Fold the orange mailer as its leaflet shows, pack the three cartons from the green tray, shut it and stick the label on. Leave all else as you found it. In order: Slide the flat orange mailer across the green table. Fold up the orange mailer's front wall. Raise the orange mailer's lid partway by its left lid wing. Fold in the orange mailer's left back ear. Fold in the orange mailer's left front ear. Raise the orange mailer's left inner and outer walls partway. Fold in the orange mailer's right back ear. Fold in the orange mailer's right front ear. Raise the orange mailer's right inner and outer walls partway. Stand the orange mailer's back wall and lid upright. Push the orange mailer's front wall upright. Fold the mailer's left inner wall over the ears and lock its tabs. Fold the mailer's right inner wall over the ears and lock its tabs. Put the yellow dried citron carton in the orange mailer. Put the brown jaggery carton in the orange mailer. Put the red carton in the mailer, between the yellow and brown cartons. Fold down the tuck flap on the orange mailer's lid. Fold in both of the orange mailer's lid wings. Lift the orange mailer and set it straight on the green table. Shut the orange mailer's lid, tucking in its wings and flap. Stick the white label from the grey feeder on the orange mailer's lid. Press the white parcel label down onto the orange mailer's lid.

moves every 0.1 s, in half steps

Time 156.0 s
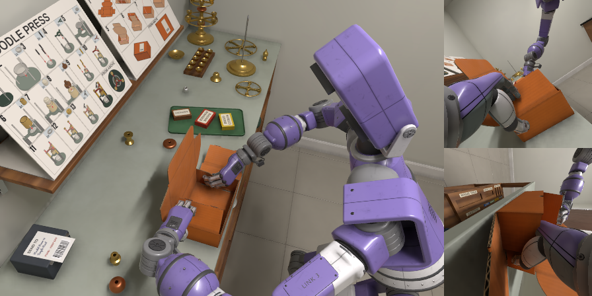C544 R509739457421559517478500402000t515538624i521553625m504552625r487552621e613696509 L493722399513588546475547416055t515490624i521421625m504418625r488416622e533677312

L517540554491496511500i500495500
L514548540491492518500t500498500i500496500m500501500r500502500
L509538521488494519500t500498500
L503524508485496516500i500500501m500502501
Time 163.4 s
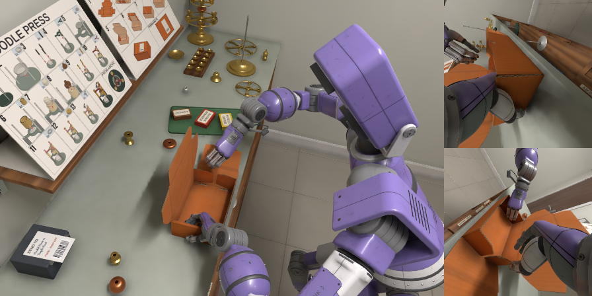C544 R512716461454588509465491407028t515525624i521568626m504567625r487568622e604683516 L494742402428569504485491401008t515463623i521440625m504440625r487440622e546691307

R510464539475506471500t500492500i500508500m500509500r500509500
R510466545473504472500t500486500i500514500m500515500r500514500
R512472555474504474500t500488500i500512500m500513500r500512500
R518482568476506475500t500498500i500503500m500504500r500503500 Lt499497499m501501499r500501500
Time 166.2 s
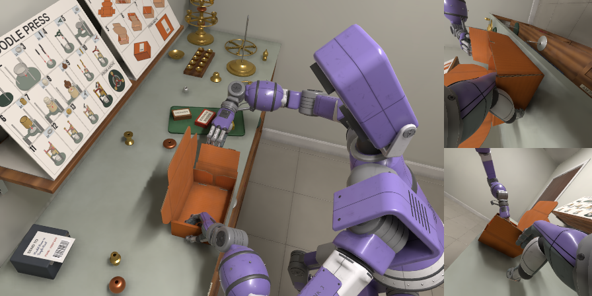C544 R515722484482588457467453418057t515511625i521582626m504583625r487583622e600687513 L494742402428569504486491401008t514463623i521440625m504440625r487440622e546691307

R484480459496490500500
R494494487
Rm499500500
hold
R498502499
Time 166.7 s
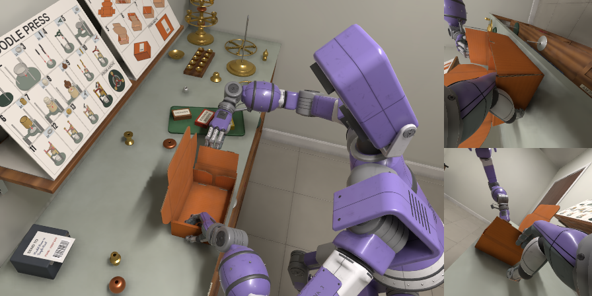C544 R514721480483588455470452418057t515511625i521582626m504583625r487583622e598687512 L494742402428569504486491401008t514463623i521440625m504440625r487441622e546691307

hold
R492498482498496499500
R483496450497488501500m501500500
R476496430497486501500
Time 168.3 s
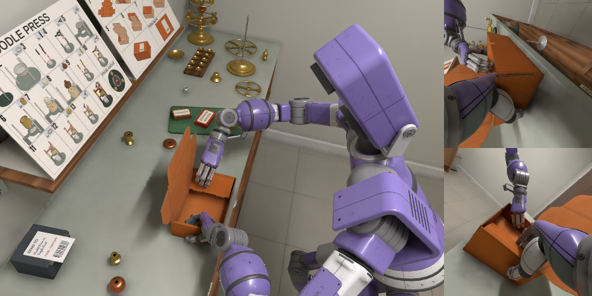C544 R507733453478596481477476406052t515515625i521582625m504582625r488579622e590692506 L494742402428569504486491401008t514463623i521441625m504440625r487441622e546691307

R500516500513502505500t500507499i500495500m500497500r500497500
R499516502511502504500t500505499i500494500m500496500r500496500
R501518503508502501500t500505500r500496500
R501518503507502499500t501505500i500495500m500497500r500496500
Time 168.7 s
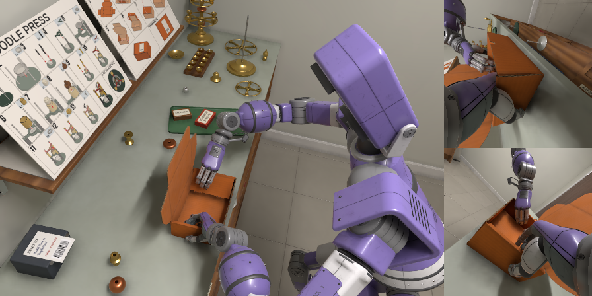C544 R507736454475596488476482405042t515520624i521577625m504577625r488574622e591692506 L494742402428569504486491401008t514463623i521441625m504440625r487441622e546691307

R499518504505500498500t501505500i500496500m500497500r500497500
R499518504508500497500t501505499i500495499m500496499r500497500
R499518502512500496500t500505499r500497500
R500516500515500495500t500505499i500495500m500497500r500497500
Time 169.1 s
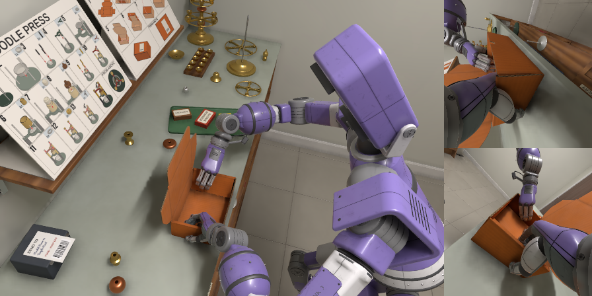C544 R507739455477597495475490404034t515524624i521573624m504573624r488570622e590692506 L494742402428569504486491401008t514463623i521441625m504440625r487441622e546691307

R500514500517500496500t500505499
R499512502512500496500t501506499i500495500m500497500r500498500
R499508504503500499500t501507499i500495499r500498500
R500504504496500500500t501508499i500494499m500497500r500498500
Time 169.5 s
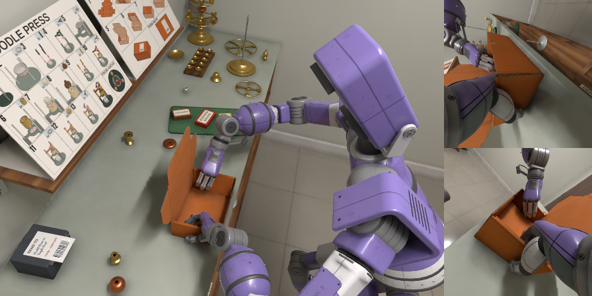C544 R507741456478598501475496403027t515528623i521570625m504570625r488568622e588691505 L494742402428569504486491401008t514463623i521441625m504440625r487441622e546691307

R500502504494500500500t501508499i500494499m500497500r500498500 Lt499496499
R500502504496500500500t501509498i500493499m500496499r500498500
R500502504495500502500t501510498i500492499m500496499r500497499
R500502506493500501500t501511497i499490498m500495499r500496499
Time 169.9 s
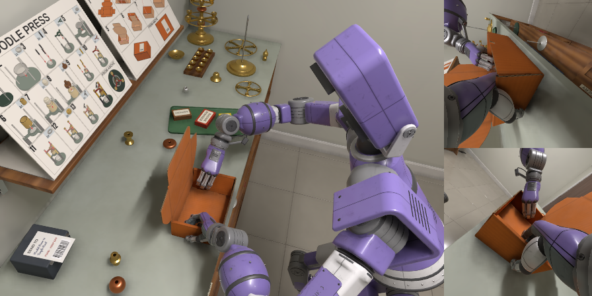C544 R507741456477597497475491403023t515531623i521568625m504568625r487567622e590692506 L494742402428569504486491401007t514463623i521441625m504440625r487441622e546691307

R500502506t501512497m500495499 Lt499497499
R500502506496500500500t501513496i499489497m500494498
R499502508495500502500t502514496i500488497r500496499 Lr500501500
R501502509495500502500t502514496i500487497m500493498
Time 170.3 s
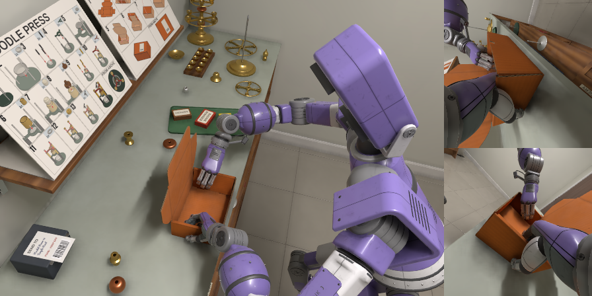C544 R508741457477597493476487404021t515532623i521568625m504568625r487567622e591692506 L494742402428569504486491401007t514463623i521441625m504440625r487441622e546691307

R501502509495500502500t502515496
R500502511494502500500t502516495i499485496m501492498r501495498 Li500502499r500502499
R500502511496502500500t502517495i499484495m501491497r501494498
R498502510493500501500
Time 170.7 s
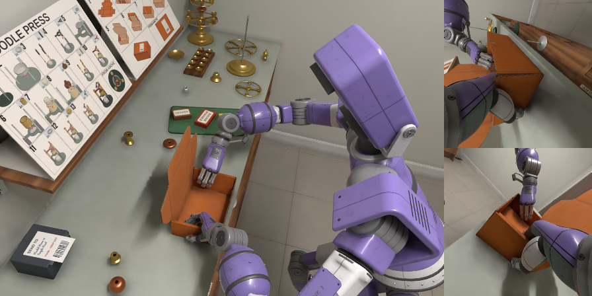C544 R508741457476596489476483404017t515535623i521567625m504567625r488567622e592693506 L494742402428569504486491401007t514462623i521440624m504440625r487441622e546691307

R498502510490500503500t502517494i500482494m500489496
R500500506488502504500t502517494i500483495e509500504
R498500506488502504500t502518493m500491497r500495498 Lr501501500
R499498504488502504500
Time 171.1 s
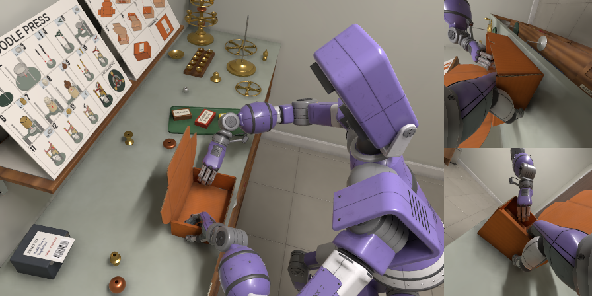C544 R508741459474595481476475406005t515540621i521559624m504561623r488563620e594693506 L494742402428569504486491401007t514463623i521441624m504440625r488441622e546691307

R500498500488500504500t502517493i499488496m500493498r500496499 Lt500497499
R500500500490500503500t503518492i499487495m500493497 L496512494
Rt503520492i499486495m500492497r501495499
Rt503521491i499485494m501491497
Rr500494498
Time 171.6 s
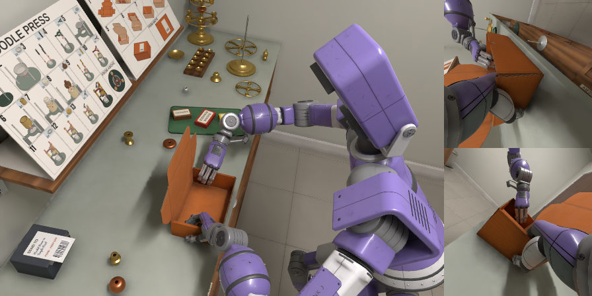C544 R508741459473593476477470408004t515540622i521558624m504560624r488562621e595695506 L494742402428569504486491401007t514463623i521440624m504440625r488441622e546691307

Ri499486494r500494498 Lm501501500
hold
hold
R501498498
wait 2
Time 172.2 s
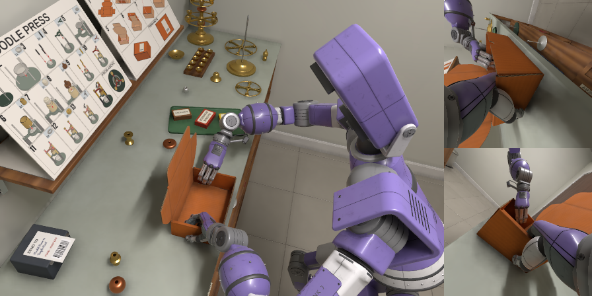C544 R508740458473593477477470408004t515540622i520558624m505560624r488562621e595694506 L494742402428569504486491401007t514463623i521440624m505440625r488441622e546691307

hold
R501500496508502512500t503514495i500490496m500494497r501495499
R502500494521502523500t502509497i500493497m500495497r500496499
R504502495526504528500t501506499i500495499m500496498
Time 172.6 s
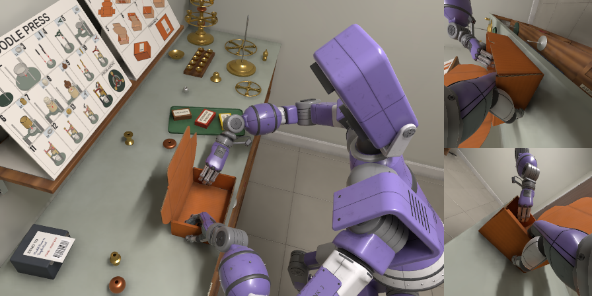C544 R508740458462592487479477405005t515538622i521558624m505559624r488561621e598694507 L494742402428569504486491401007t514463623i521440624m505440625r488441622e546691307

R502504494526504528500t501504499i500497499m500497498
R501504496524504527500t501504499i500498499m500498499
R501504496524504525500t500503499i500499499m500499499
R501506496526504526500t500501500i500501501r501499500
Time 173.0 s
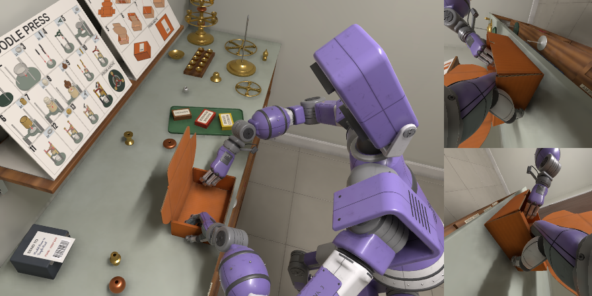C544 R508741458445583505479492403007t516537623i521558624m504559624r487560621e603693509 L494742402428569504486491401007t514463623i521441624m505440625r488441622e546691307

R501506496526504528500t500499500i500501501m499500500
R501506496526502528500t500501500
R501506496524502525500i500499500r500501500
R501512498516502515500m500500501 Lt501497500
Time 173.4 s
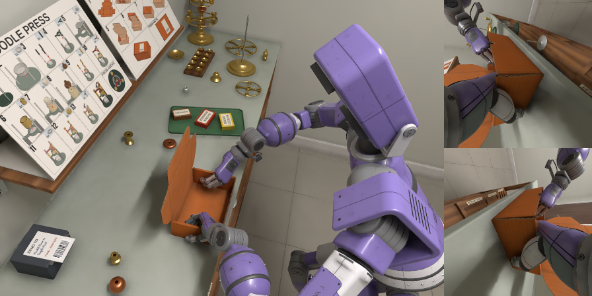C544 R507740458431569520477504403009t516536624i521559625m504560624r488560621e608696508 L494742402428569504486491401007t514463623i521441624m505440625r488441622e546691307

R502522501t500504499i500498499m501499501
R501530503i500497499 Lt500497499
R501534503t500505499
R501528503506508502500 Lr500502499
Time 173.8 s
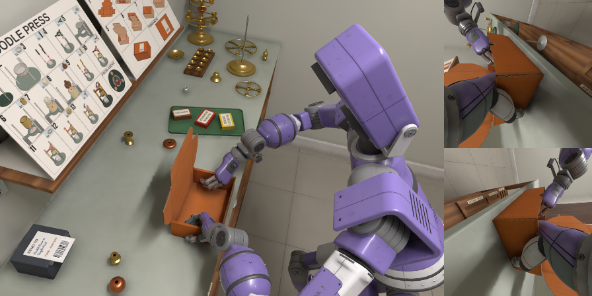C544 R508741457432570521476505403007t515536624i521558624m504559625r488561621e608697508 L494742402428569504486491401007t515463623i521441624m505440625r488441622e546691307

R501520507507516503500
R501512509509520504500m500499500 Li500501500
R499504508511520504500i500497499 Lr500501500
R499502508m500497499 Lm500502499
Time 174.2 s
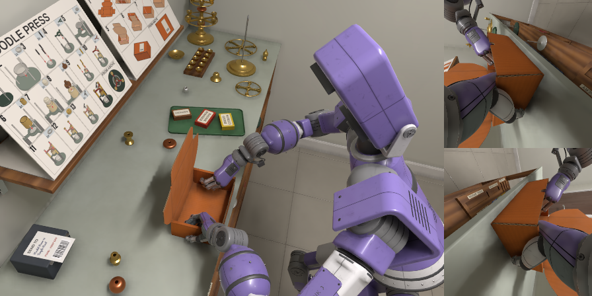C544 R508742458436569532464510407007t515538623i521560625m504561626r488562621e609703503 L494742402428569504486491401008t514463623i521440625m505440625r488441622e546691307

R499504508505506504500
Rt500502499m500495498 Lr500502499
hold
Ri499496499r499500500
Rt500493502i500507501m500500499r500501500
Rt499472504i501532500m499519501r500509502
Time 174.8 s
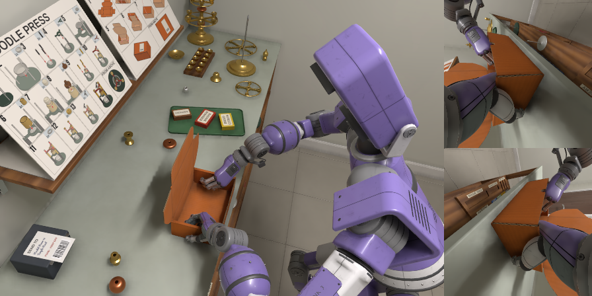C544 R508742458435569533464509407010t515537623i521562625m505562626r487562621e610703503 L494742402428569504486491401007t514463623i521440625m504440625r488441622e546691307

Rt501451499i501552492m499547496r499530501
Rt502441486i501554484m500558487r499554490 Lt501497499r500501500
Rt500454481i500535485m500545482r500551485
Rt497475485
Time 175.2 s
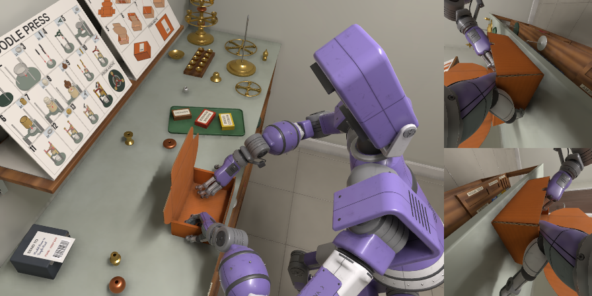C544 R508741459435568535462510408096t516474615i522622613m504621615r487615615e610704502 L494742402428569504486491401007t515463623i521440625m504440625r488441622e546691307

Rt499490492i499508494m500509494 Lr500502499
Rt500497496m500504498r500508494
R499498502499500497500t501502502i500498502m500498502r500498502 Lt500498500m500501500
R502462501494498493500t500511508i500490508m500491507r500491508 L496510494t500499500i500501500r500501500
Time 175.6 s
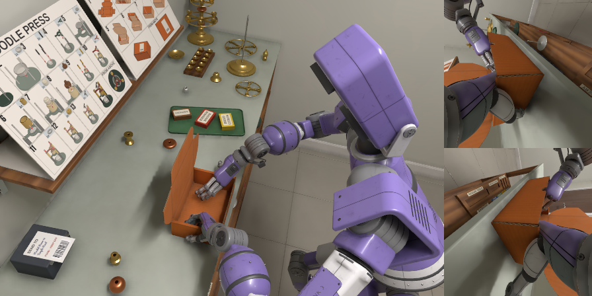C544 R508741459436568534462511408096t515465607i521628608m504629609r487628607e610704502 L494742402428569504486491401008t515463623i521440625m504440625r487441622e546691307

R504424500489498489500t500512509i500488510m500488510r500488509 L496508494t500501500i500499500m500499500r500499500
R510414497484496481500t500511507i500488509m500488509r500487508 L496506494i500498500r500498500
R514428497478494474500i500487508m500488508r500488507 L496504494t500502500i500498500m500498500r500497500
R525438508476500473500t500503502i500492504m500488506r500495503 L495502496t500503500i500497500m500497500r500497500
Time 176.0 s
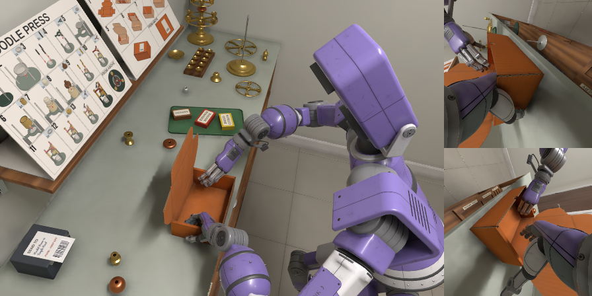C544 R511725458444580524466504406096t515478617i521613621m504614621r487611619e605695509 L494742402428569504486490401011t515464623i521438625m504439625r487439622e546691307

R536450523478508474500t500503502i500496502m500495503 L497502497t500507500i500494500m500494500r500493500
R549470545480520479500t500504503 L497500497t500512500i500492500m500492500r500490500
R555490566486530486500t500501501i500498501 L499492497500500500500t501508501i500498500m500498500r500497500
R559498573487534488500t500502500i500496502m500498500 L505460498501500487500t501511500i500495500m500495500r500495500
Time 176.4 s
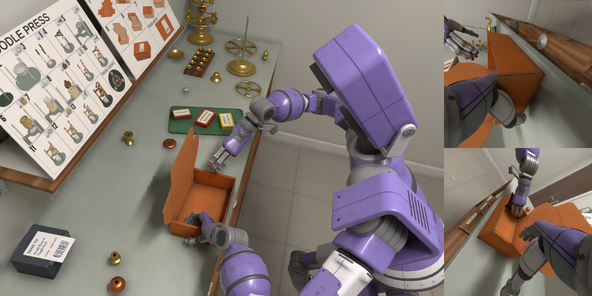C544 R522718467460590518453497412096t515482621i521608623m504609624r487610620e614685516 L494741401427569503486490401028t515475624i521432625m504432625r487430622e546691307

R558498571487534488500t500502501i500501500m500501500 L512426498504502474500t500512500i500491500m500491500r500491500
R556498570489536489500t500502501i500502499 L514412497507504466500t500510500i500488500m500488500r500489500
R551500566491536490500 L516414493506502464500t500500501i500498500m500497500r500498500
R543500560490536492500 L516420472503498465500t500502500i500496500m500496500r500496500
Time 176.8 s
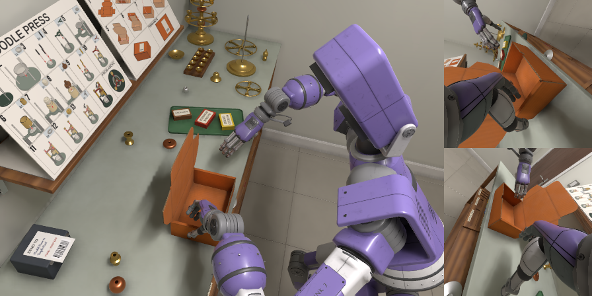C544 R534718483473594520431495428096t515485621i521609623m504610624r487610619e630665522 L497724400445583507483497401048t515485624i521422625m504422625r487422622e541678303

R532500550490536494500 L517432448501492466500t500507500i500492500m500492500r500492500
R523498544491538496500 L517440431498488467500t500514500i500486500m500486500r500486500
R518500540490538498500 L517450421498486469500i500489500
R517500539490536498500 L517454416497486471500
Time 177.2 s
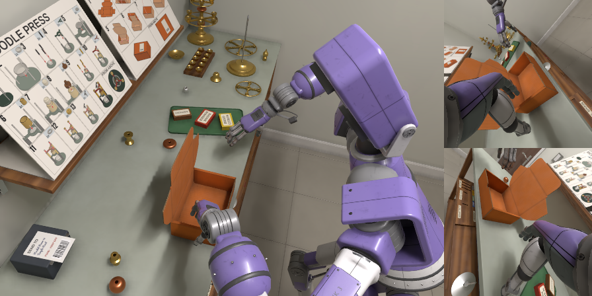C544 R540718493481596518413492451096t515485621i521609622m504610624r487610619e633644523 L502711386466594503491500400071t515496624i521410625m504410625r487410622e545666294

R515500538493536497500 L516454418499486471500
R515500538493538497500 L516456418499486470500
R515500538492538499500 L516454414499486470500
R515500538492538499500 L516454414499486470500
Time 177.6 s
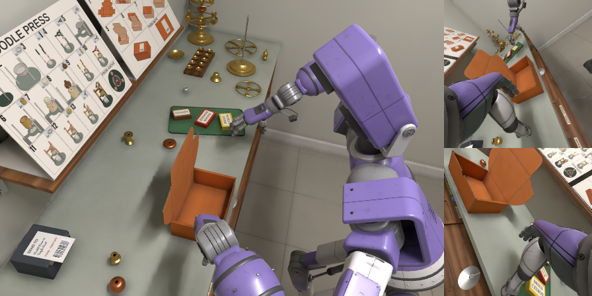C544 R544718501487598517403491477096t515485621i521609622m504610624r487610619e635637522 L506701368487599500502501400075t515498624i521408625m504409625r487408622e555657286

R515500536490538498500 L514458422500486472500
R515502538490538498500 L509474450500490483500
R515502538492538499500 L503492482
R514500540492538499500 L499500497499500497500
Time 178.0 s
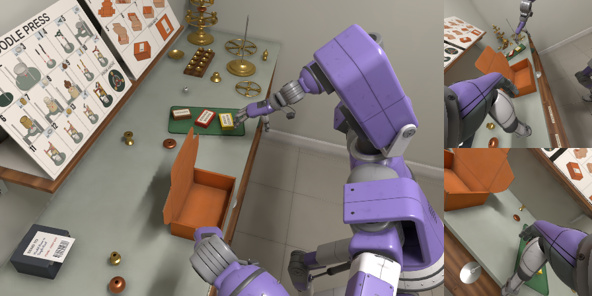C544 R548718509493599512401492507096t515485621i521609622m504610624r487610619e638635521 L509695357499600500509500400075t515498624i521408625m504409625r487408622e562652282

R514500540492538499500
R510502539492538499500
R507502537492538499500
R498504536493538497500
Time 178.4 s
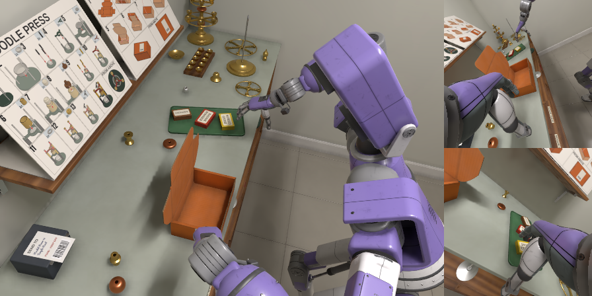C544 R550718518496600507407494535096t515485621i521609622m504610624r487610619e639635521 L509695357500600500508500400075t515498624i521408625m504409625r487408622e561652282

R489504539494538498500
R479504537496536500500
R470506537497536501500
R463508537498538499500
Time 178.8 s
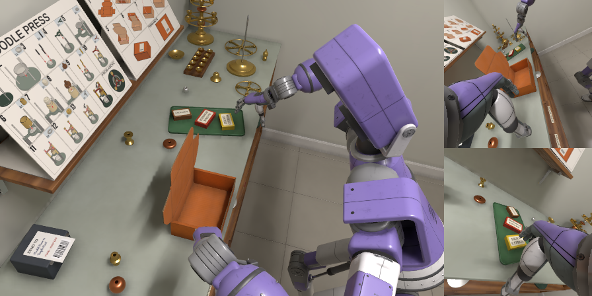C544 R546719526498600504421496561096t515485621i521609622m504610624r487610619e636644523 L509695357500600500508500400075t515498624i521408625m504409625r487408622e561652282

R460508536498538499500
R457508537498538499500
R459508537500538500500
R460508536500538500500
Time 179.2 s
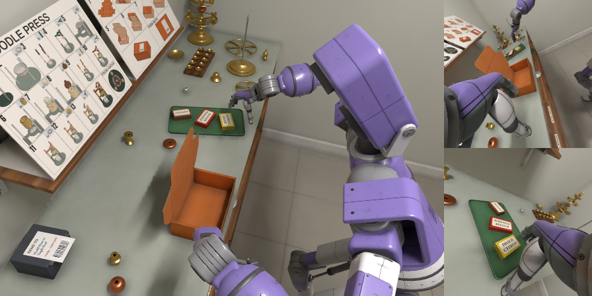C544 R537721534500600502442498581096t515485621i521609622m504610624r487610619e626663523 L509695357500600500508500400075t515498624i521408625m504409625r487408622e561652282

R460508536500538500500
R459508537498538499500
R460508536499538502500
R460508536499538502500e428532482
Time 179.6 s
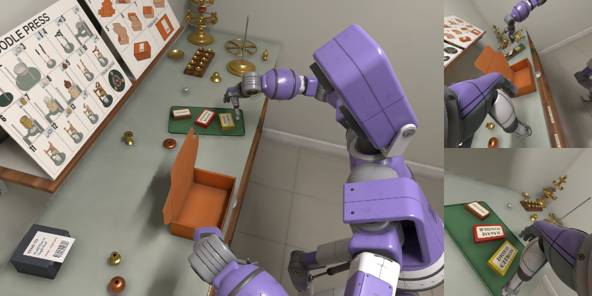C544 R528723542500600500468500595096t515485621i521609622m504610624r487610619e612676520 L509695357500600500508500400075t515498624i521408625m504409625r487408622e561652282

R463508533500534500500
R477504521500522500500
hold
hold
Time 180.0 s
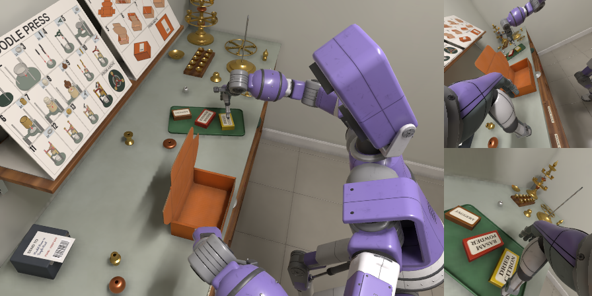C544 R523724547500600499485501599096t515485621i521609622m504610624r487610619e603679517 L509695357500600500508500400075t515498624i521408625m504409625r487408622e561652282

R500498500
hold
hold
R501532498500496500500t500503501i500498501m500498500r500496502
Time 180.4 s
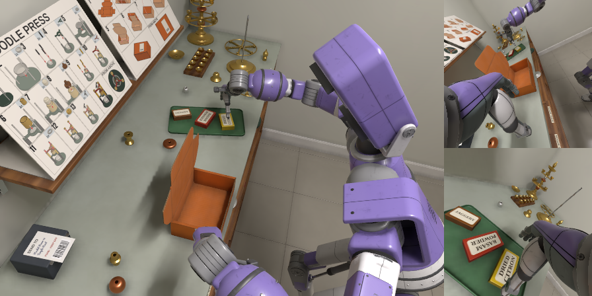C544 R523724547500600499484500599096t515485621i521609622m504610624r487610620e603679517 L509695357500600500508500400075t515498624i521408625m504409625r487408622e561652282

R501564496t500505501i500497501m500497500
R501570496500496500500t500502501i500498501m500497501r500499501
R501562498500496500500t500501500m500499500r500499501
R501548498t500505501i500497501m500499500
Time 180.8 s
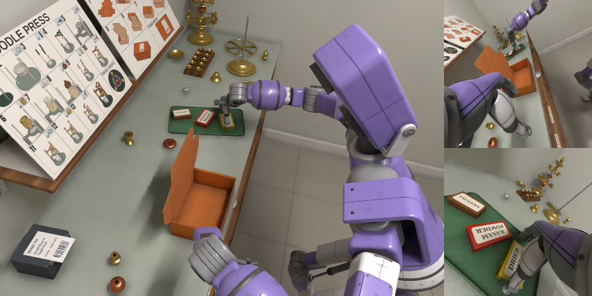C544 R523739546500600499481501598096t515488622i521607624m504607625r487607622e603684515 L509695357500600500508500400075t515498624i521408625m504409625r487408622e561652282

R501538498t500512503i500493502m500497501
R500522500t500511503m500497501
Rt500495500i500502500m500500501
Rt500491498
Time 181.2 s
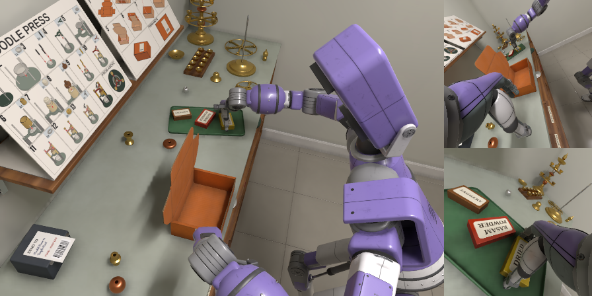C544 R523743546500600499481501598096t515493624i521604625m504605626r487607622e603686514 L509695357500600500508500400075t515498624i521408625m504409625r487408622e561652282

Rt500499500i500498501m500497500r500498500
Rt500503501i500501500m500491500r500492500
Rm500489500r500489500
Ri500501500m500495500r500494500
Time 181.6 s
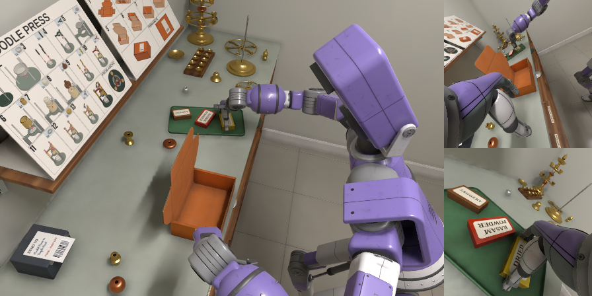C544 R523743546500600499481501598094t515492624i521605625m504597626r487597622e603686514 L509695357500600500508500400075t515498624i521408625m504409625r487408622e561652282

Rt500507502i500496502m500503500r500499500
Rt500514502i500493502m500502500
Rt500517502i500492502m500499500
Rt500515502r500499500
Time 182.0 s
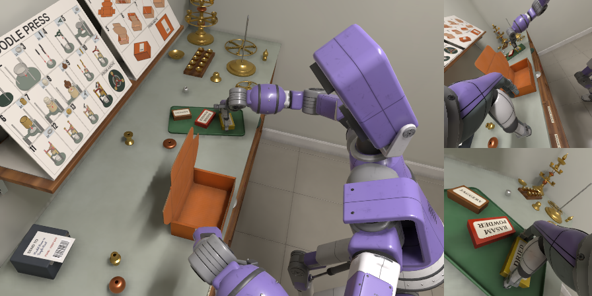C544 R523742546500600499481501598089t515496625i521603625m504598626r487598622e603686514 L509695357500600500508500400075t515498624i521408625m504409625r487408622e561652282

Ri500492502m500498500
Rt501513502
Ri499492502
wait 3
R500502500
hold
hold
R500464500
